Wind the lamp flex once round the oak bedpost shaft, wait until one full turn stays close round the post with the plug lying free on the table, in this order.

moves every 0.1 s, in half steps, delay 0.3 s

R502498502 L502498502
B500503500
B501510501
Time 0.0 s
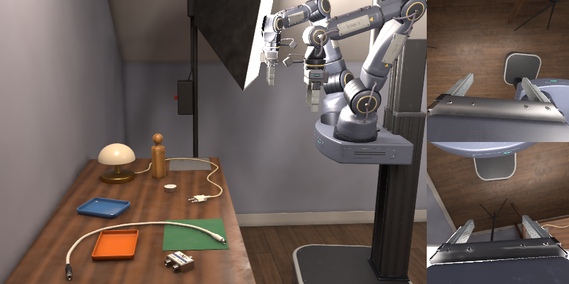C514 R558554717500600500493500400110e614479770 L582564626500600500505500600110e656481636

R502500498 L502500498 B501519503
B501529504
B502539505
B502547506
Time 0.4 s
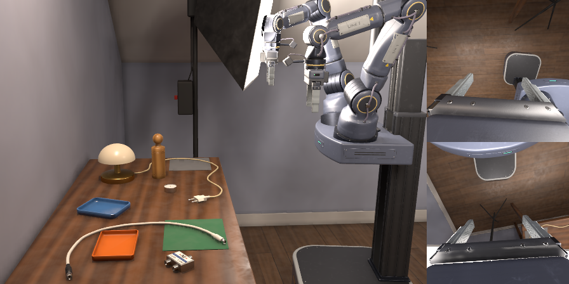C514 R558554715500600500494500400110e613479769 L582564624500600500505500600110e656481634

B502553507
B503558508
B503563508
B503567508
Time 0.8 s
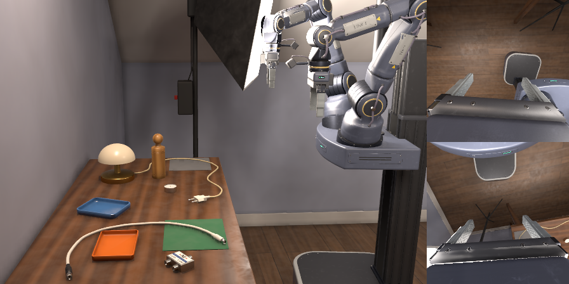C514 R556554695501600500495500400110e611479752 L582564605500600500504500600110e655481618

B503569509
B503569509
B503567509
B503566509
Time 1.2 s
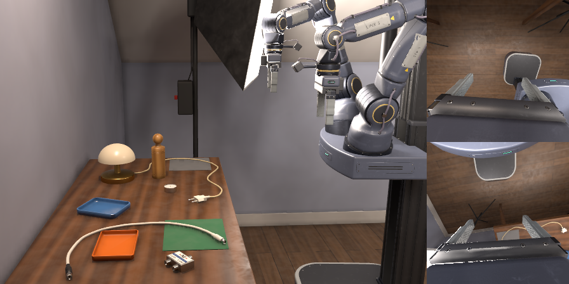C514 R554554665501600500498500400110e607479725 L582564576500600500501500600110e655481592

B503563508
B503555507
B503551507
B502542506
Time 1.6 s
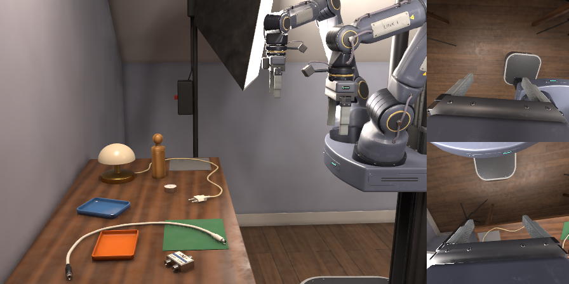C514 R552554634501600500500500400110e604479694 L582564544500600501498499600110e655481562

B501534504
B501524503
B501514502
B501506501
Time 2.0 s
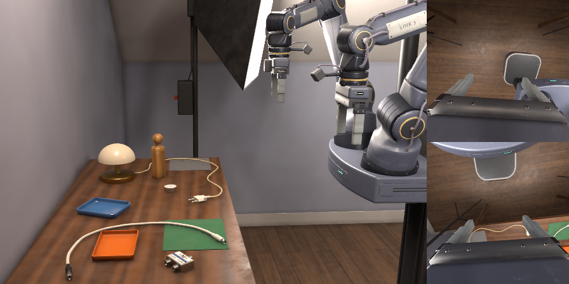C514 R552554610501600500502500400110e602479668 L583564521500600501496499600110e656481538

B504506501
B510512501
B517521502
B523529503
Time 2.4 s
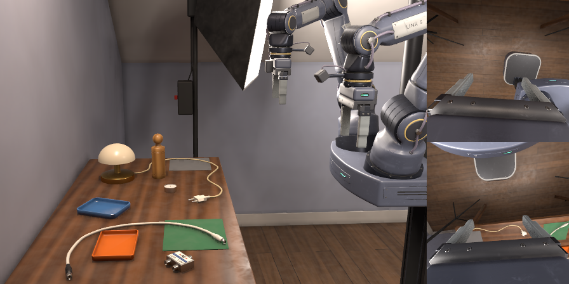C514 R551554606500600500503500400110e601479664 L583564518500600500496500600110e656481533

B528535504
B534541504
B538546505
B540550505
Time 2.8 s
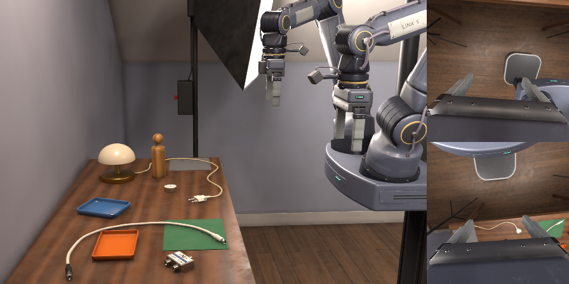C514 R542554593500600500504500400110e592479651 L575564505500600500495500600110e647481522

B542553506
B543554506
B542553506
B541551505
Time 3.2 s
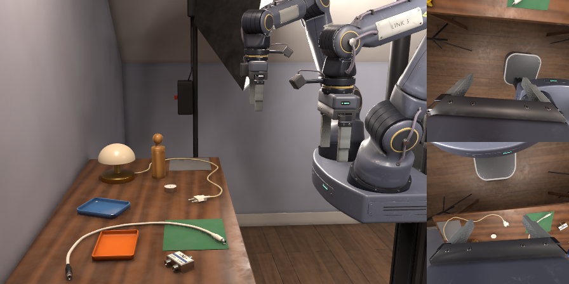C514 R528554573500600500505500400110e579479635 L563564485500600500494500600110e637481506

B539549505
B537545505
B532539504
B528535504
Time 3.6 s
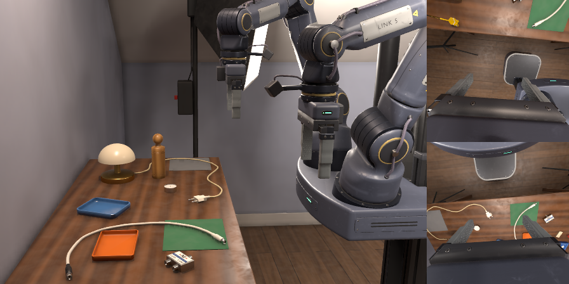C514 R510554545501600500507500400110e557479604 L546564458500600500492500600110e617481477

B523529503
B516520502
B509511501
hold
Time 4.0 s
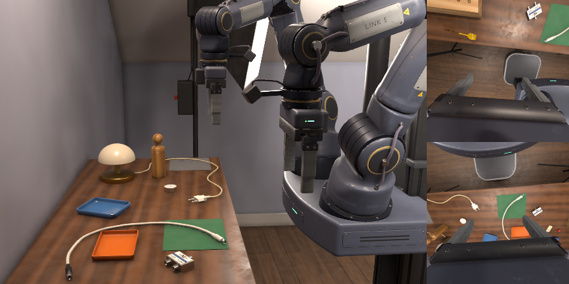C514 R500554529501600500508500400110e548479591 L537564442500600501491500600110e609481464

hold
hold
hold
hold
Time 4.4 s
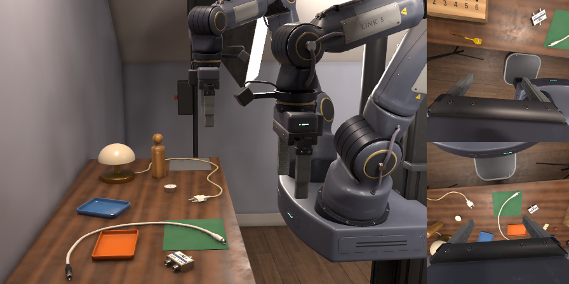C514 R497554525500600500508500400110e544479585 L534564438500600500491500600110e606482458

hold
hold
R497506510500490500460
R492514519500476500460
R487524533500464500460
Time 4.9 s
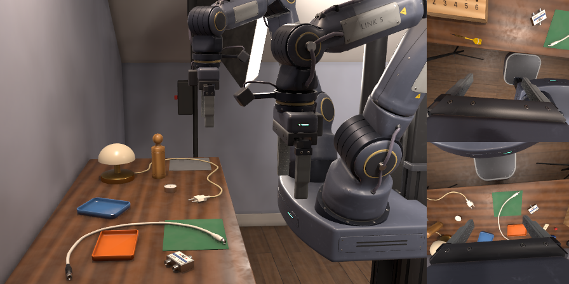C514 R497554524501600500508500400110e544479585 L534564438500600500491500600110e605481458

R484532543500452500500
R477540552500440500467
R474546558500430500500
R472548562500424500500
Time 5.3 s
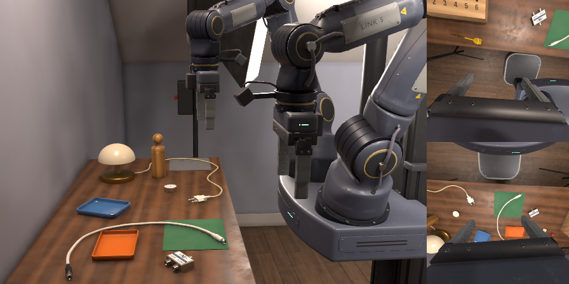C514 R495557528501600500524500403097e543479587 L534564438500600500491500600110e605481458

R472550564500422500500
R472550564500422502500
R472550564500424502500
R472550564500424500500
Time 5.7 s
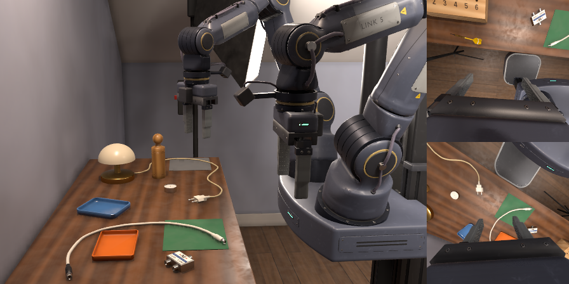C514 R488568541501600500573499432064e539481594 L534564438500600501491500600110e605481458

R472550562500422500500
R472550562500422500500
R472550564500422500500
R472550562500424502500
